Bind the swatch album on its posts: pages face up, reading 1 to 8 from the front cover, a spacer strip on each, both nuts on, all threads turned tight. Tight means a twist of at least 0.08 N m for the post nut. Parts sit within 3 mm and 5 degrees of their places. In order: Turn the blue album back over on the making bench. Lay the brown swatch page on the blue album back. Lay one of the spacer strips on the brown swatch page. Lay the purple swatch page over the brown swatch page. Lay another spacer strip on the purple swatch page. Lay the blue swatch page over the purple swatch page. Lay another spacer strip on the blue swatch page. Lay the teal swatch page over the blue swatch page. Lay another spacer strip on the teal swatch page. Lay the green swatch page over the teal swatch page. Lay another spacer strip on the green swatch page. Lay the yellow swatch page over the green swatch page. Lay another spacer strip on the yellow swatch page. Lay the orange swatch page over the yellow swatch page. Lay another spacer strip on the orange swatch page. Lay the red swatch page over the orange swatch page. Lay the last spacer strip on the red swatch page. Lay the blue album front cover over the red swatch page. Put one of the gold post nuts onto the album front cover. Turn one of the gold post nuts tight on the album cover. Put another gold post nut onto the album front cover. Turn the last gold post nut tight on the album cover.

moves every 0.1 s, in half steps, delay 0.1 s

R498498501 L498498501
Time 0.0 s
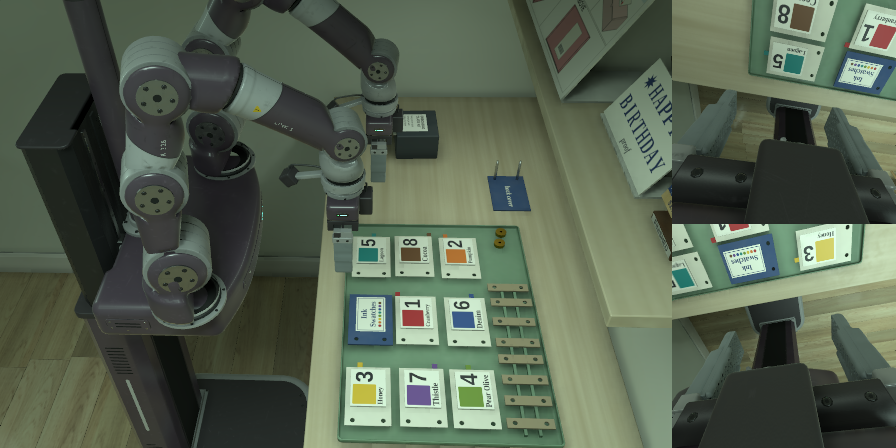C543 R498706453500600499496499400094e439616442 L517717523501600500495500400094e459621531

B499501497
B496504489
B492507478
B488511466
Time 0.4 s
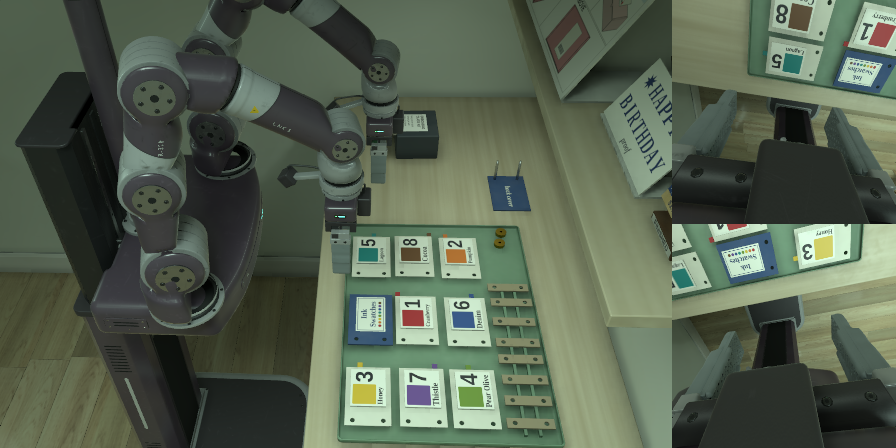C543 R497706452500600500493500400094e438616442 L517717522500600500493500400094e459621531

R494498501 L494498501 B485515457
B482518448
B480521439
R499498503 B478523433
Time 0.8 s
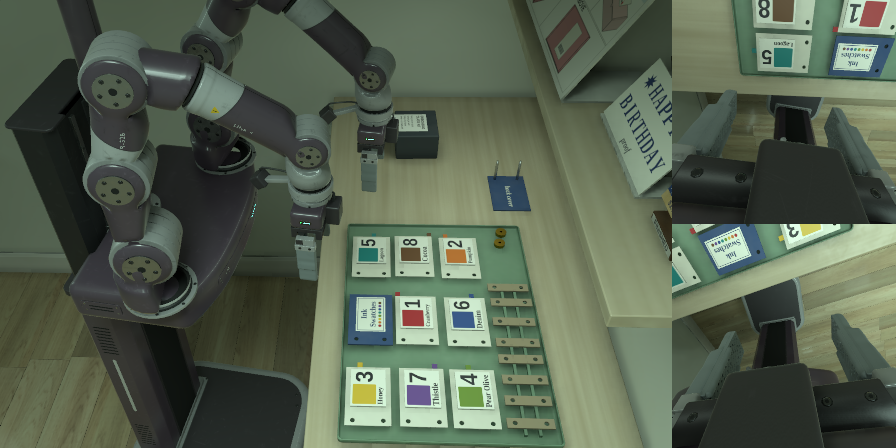C543 R481706449500600500477500403094e421616449 L513717513501600500476500403094e458621533

B476525429
B475527425
B474528422
B474527423
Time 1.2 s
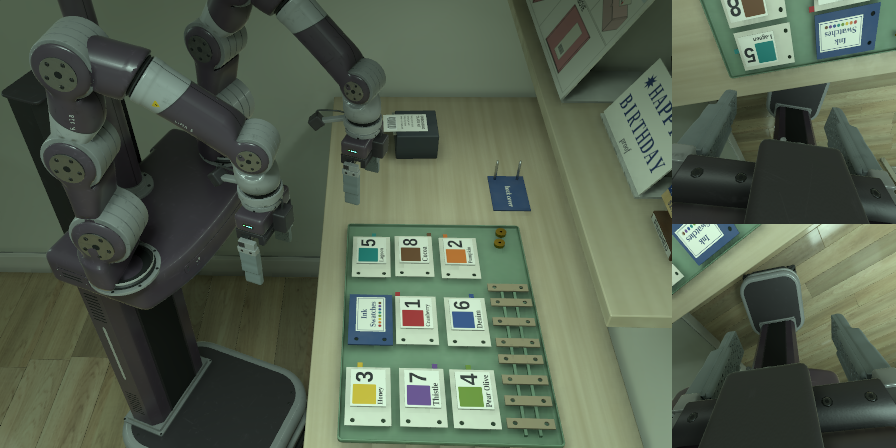C543 R461706448500600500455500411094e403616462 L507717504501600500455500411094e458621535

B475526424
B476525427
B478523433
B480521440
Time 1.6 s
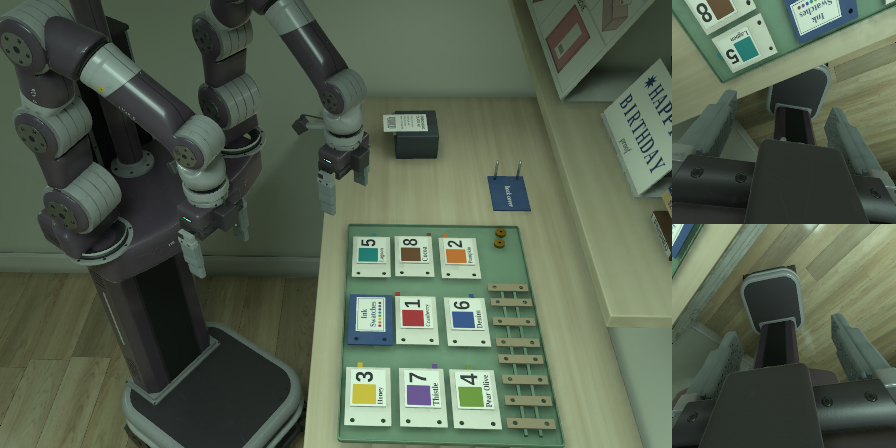C543 R441706452500600500436500423094e388616478 L498717496501600500436500423094e458621537

B482519446
B484516454
B488512465
B492508476
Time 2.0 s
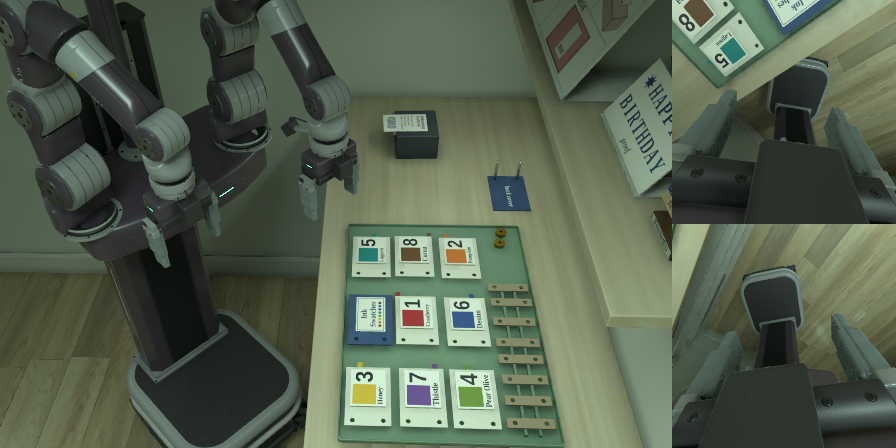C543 R431706457500600500427499432094e381616488 L493717493500600499426500432094e458621538

B495504486
B497503493
B495506488
B489514475
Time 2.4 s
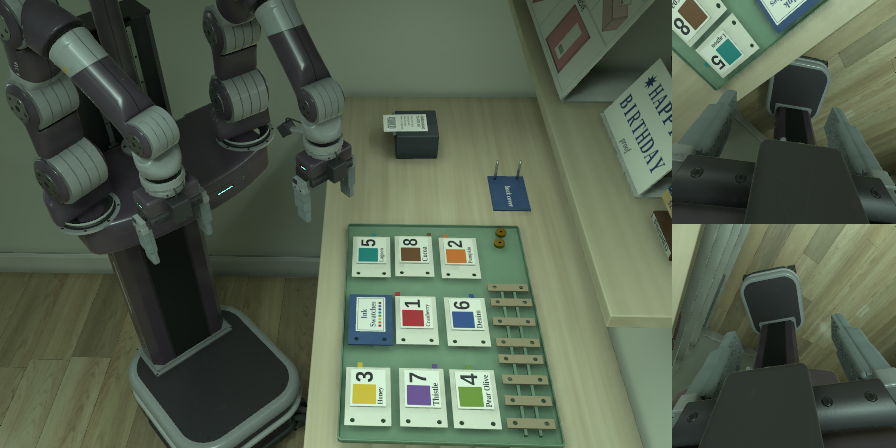C543 R427706458500600500424500435094e379616493 L491717491500600500424500435094e458621539

B483522460
B478529449
B474535439
B471539432
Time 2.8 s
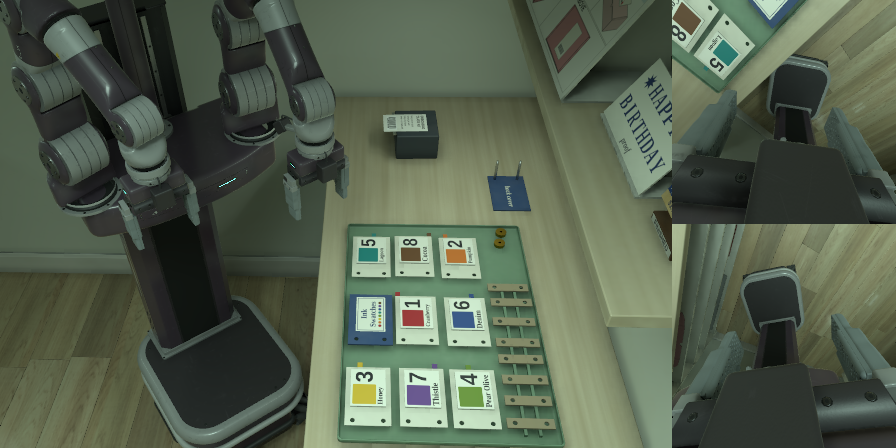C543 R418706470500600500415500448094e376616512 L486717493501600499415500448094e461621546

B470541428
B471541428
B472539430
B474536435
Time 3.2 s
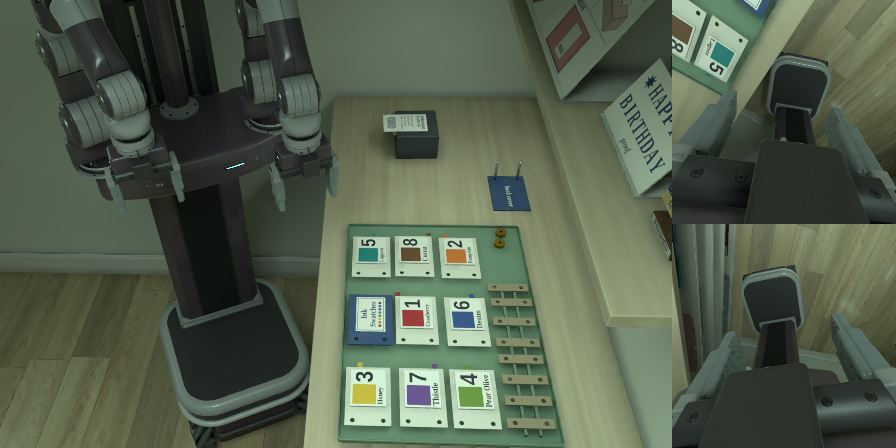C543 R409706488500600500405500468094e377616539 L480717496500600499405500468094e467621553

B477531444
B481525455
B486518468
B492510482
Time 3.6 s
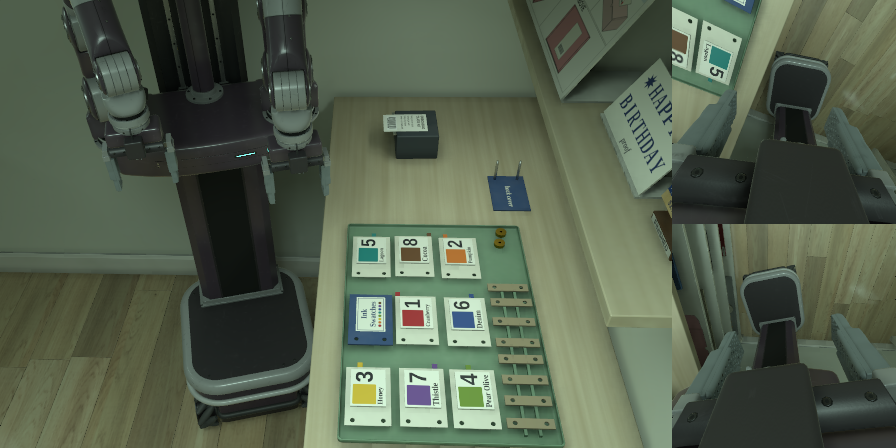C543 R405706501499600500402499480094e379616553 L477717499500600499402500481094e471621556

hold
hold
hold
hold
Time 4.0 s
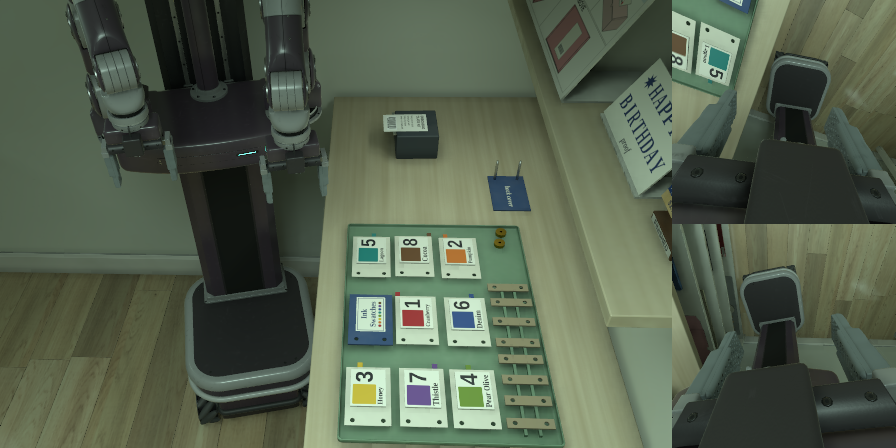C543 R404706502500600500402500482094e381616557 L476717498500600499401500483094e472621557

L502498503
hold
hold
hold
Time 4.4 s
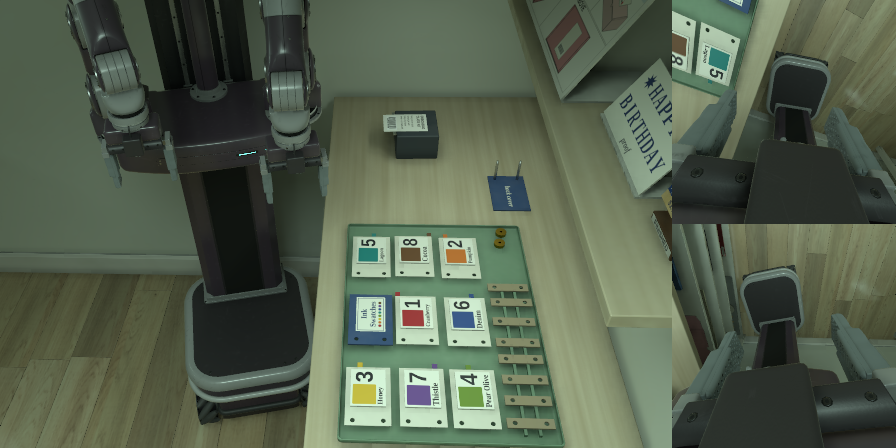C543 R405706502499600500402499482094e381616557 L477717499500600499402500483094e472621557

L506502506500496500487
L517508513500488500500
L540518530500472500500
L565528546500456500500
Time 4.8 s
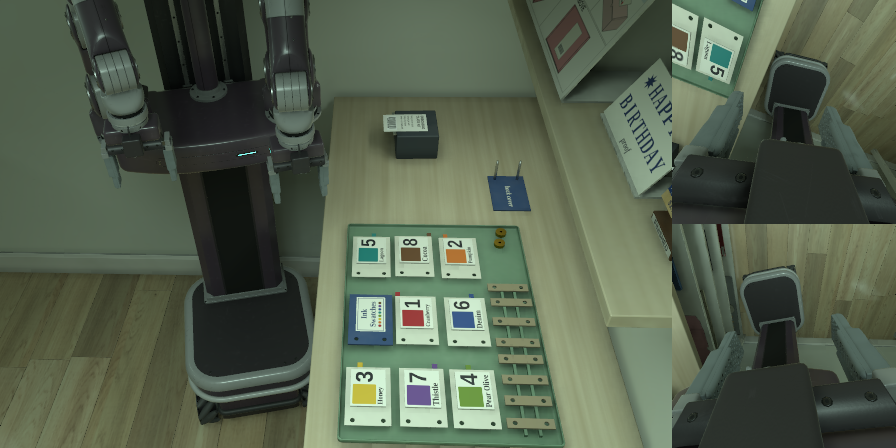C543 R405706502500600500402500482094e381616557 L481719502500600499404500472081e473621558

L587532559500442500500
L599532568499434498500
L606532573501428497500
L607532575502428499500
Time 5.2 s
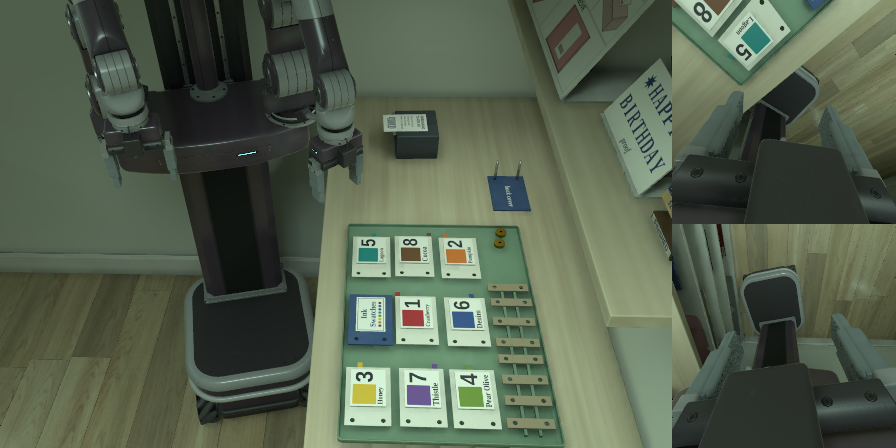C543 R405706502500600500402500482094e381616557 L502726516499600499428499431081e480622562

L607532575502428499500
L606532573502428496500
L605534571502428496500
L606534573502428496500
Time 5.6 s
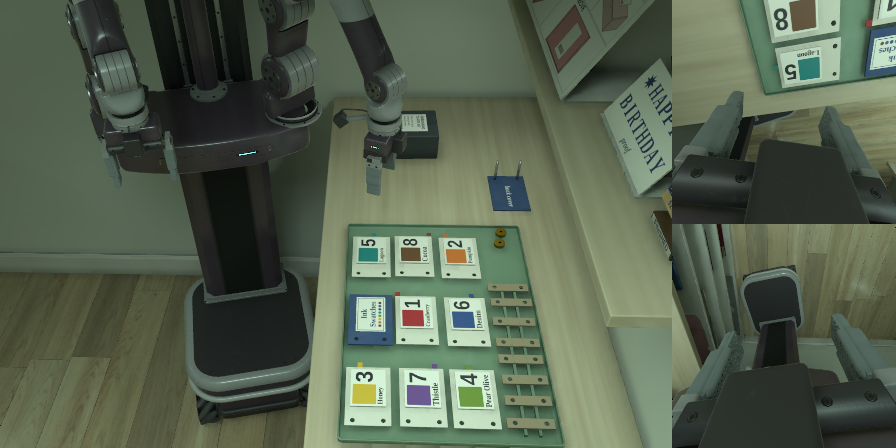C543 R405706502500600500402500482094e381616557 L525734532499600499474499403081e491624562

L606532573502428496500
L606532573502428496500
L608532572501428497500
L609534574502428499500
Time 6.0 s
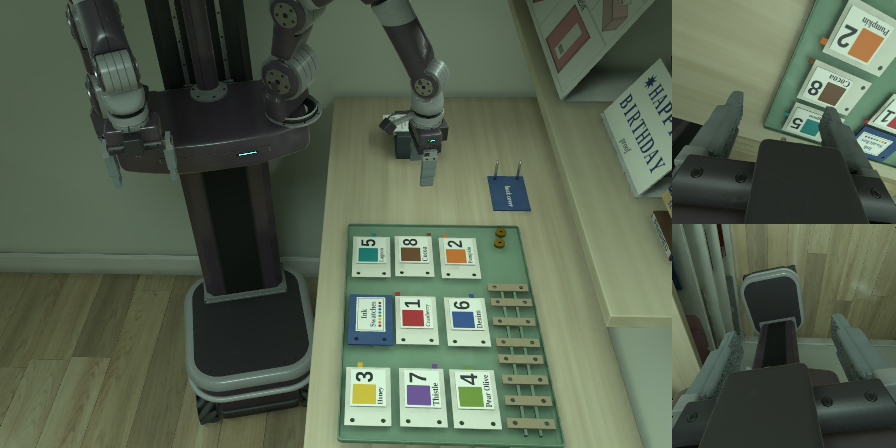C543 R405706502500600500402500482094e381616557 L546741546499600499522499402081e503629564

L606532573503430498500
L606532573502428496500
L608532572502428496500
L608534572502428496500
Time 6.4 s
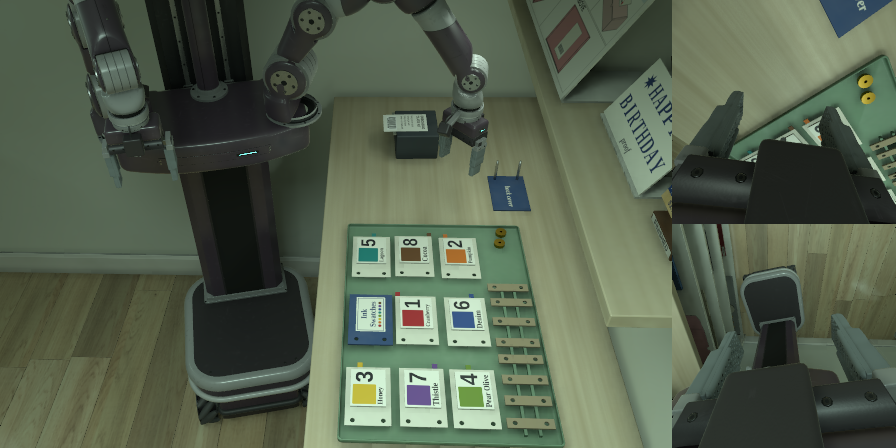C543 R405706502500600500402500482094e381616557 L572749564499600499574500433081e525642571

L608534572502428499500
L604532570501430497500
L594532564502438496500
L578530552502448496500
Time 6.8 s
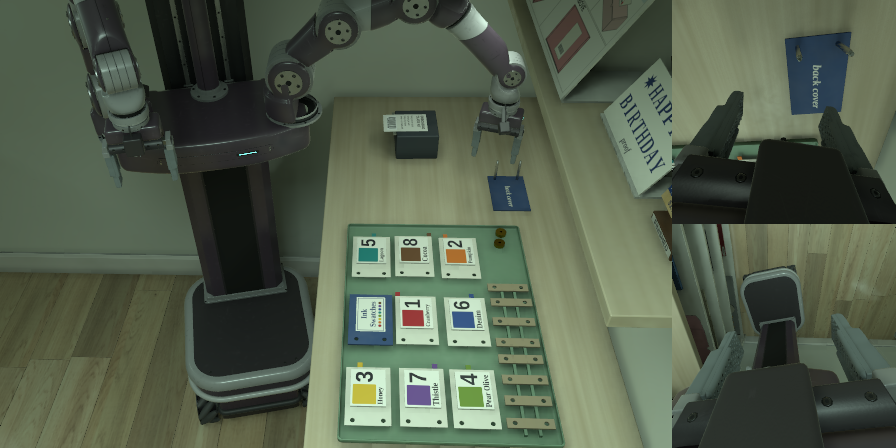C543 R405706502500600500402500482094e381616557 L592756578499600499596501473081e536654578

L551520533501466497500
L526510517501482497500
L508504507
hold
